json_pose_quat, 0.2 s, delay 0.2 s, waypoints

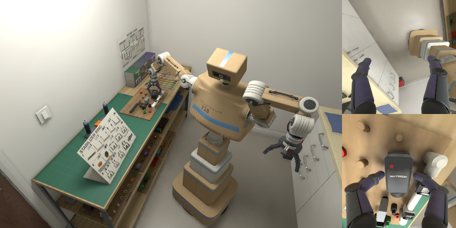R -65 -749 48, 0 0 -100, -59 80 0, 64, tips 0 -40 141, 0 40 141. L 222 454 384, 0 0 -100, 0 -100 0, 126, tips 0 75 146, 0 -74 147. Base. Camera 1009 479 1164, -56 -52 -65, -69 72 1
{"right": {"position": [-0.065, -0.749, 0.048], "rotation": [0.001, -0.313, 0.950, 0.002], "gripper": 0.064, "thumb": [0.000, -0.040, 0.141], "index": [0.000, 0.040, 0.141]}, "left": {"position": [0.222, 0.454, 0.384], "rotation": [0.000, -1.000, 0.000, 0.001], "gripper": 0.126, "thumb": [0.000, 0.075, 0.146], "index": [0.000, -0.074, 0.147]}, "base": [0.000, 0.000, 0.000]}

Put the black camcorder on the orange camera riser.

{"right": {"rotation": [0.000, -0.312, 0.950, 0.002], "gripper": 0.055, "thumb": [0.000, -0.036, 0.135], "index": [0.000, 0.035, 0.134]}, "left": {"position": [0.222, 0.455, 0.384], "rotation": [0.000, -1.000, 0.000, 0.000]}, "base": [0.000, 0.000, -0.001]}
